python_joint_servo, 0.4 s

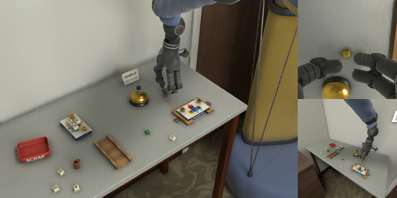R joints 93 34 127 130 59 -30 90, 179 -666 39, 7 -11 -99, 93 38 2, 17, tips 0 -20 159, 15 19 160, -15 19 160. Torso joints 815. Camera 1292 -826 919, -77 7 -64, 9 100 0
arm.servo_j([1.619, 0.599, 2.221, 2.276, 1.024, -0.522, 1.570])
arm.gripper.move(0.017)
arm.move_thumb(0.000, -0.020, 0.159)
arm.move_index(0.015, 0.019, 0.160)
arm.move_middle(-0.015, 0.019, 0.160)
torso.move(0.815)

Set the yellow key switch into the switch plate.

arm.servo_j([1.614, 0.606, 2.229, 2.270, 1.022, -0.527, 1.589])
